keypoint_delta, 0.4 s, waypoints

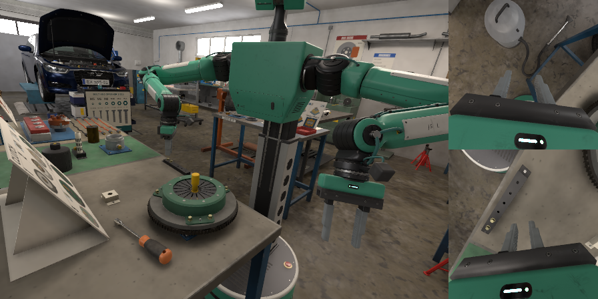R -211 344 903, 0 100 -1, 4 -1 -100, 22. L 264 292 366, -8 94 -33, -97 1 26, 46. Base. Camera 445, 3 33 94, 100 -9 0

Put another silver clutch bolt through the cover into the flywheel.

R491529582493501501509501503 L500500500 B500500500
